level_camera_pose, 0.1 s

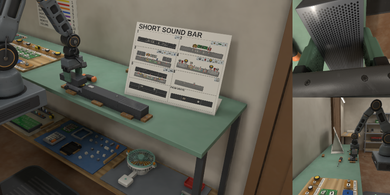R -339 611 1364, 0 100 0, -58 0 -81, 59. Base. Camera 695, 2 46 89, 100 -4 0
R415653591500600500442500419059 B500500500

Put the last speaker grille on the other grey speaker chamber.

R417654594500600500442500419049
